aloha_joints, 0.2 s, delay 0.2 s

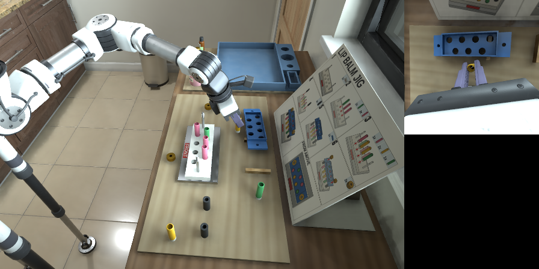R joints -35 101 92 98 101 70 -54, 847 -153 60, 44 -11 -89, -23 -97 1, 15. Torso joints 603. Camera 509 -675 612, 27 66 -70, 92 -40 -3
[-0.611, 1.763, 1.598, 1.705, 1.757, 1.215, -0.935, 0.13, 0.603]

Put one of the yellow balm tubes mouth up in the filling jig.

[-0.660, 1.853, 1.470, 1.756, 1.628, 1.292, -0.868, 0.09, 0.603]
